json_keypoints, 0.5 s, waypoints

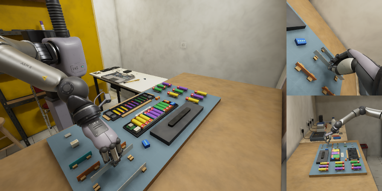R 650 -285 59, 9 -1 -100, 98 -20 9, 0, tips 13 35 104, 21 44 105, 5 45 105, -8 35 48. Base. Camera 848 -435 350, -49 75 -44, 85 53 -4
{"arm": {"points": [639.8, -284.0, 178.8, 640.3, -283.0, 58.4, 659.9, -287.0, 60.1], "thumb": [12.6, 34.5, 104.3], "index": [20.5, 44.2, 105.2], "middle": [4.5, 44.9, 104.6], "ring": [-8.5, 34.9, 48.1]}, "base": [0.0, 0.0, 0.000]}

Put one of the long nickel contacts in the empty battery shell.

{"arm": {"points": [577.1, -172.8, 197.9, 577.5, -171.9, 77.5, 597.1, -175.8, 79.2], "thumb": [13.7, 46.2, 99.4], "index": [18.7, 37.7, 102.5], "middle": [4.4, 39.9, 102.0], "ring": [-8.5, 35.4, 47.6]}, "base": [0.0, 0.1, 0.000]}
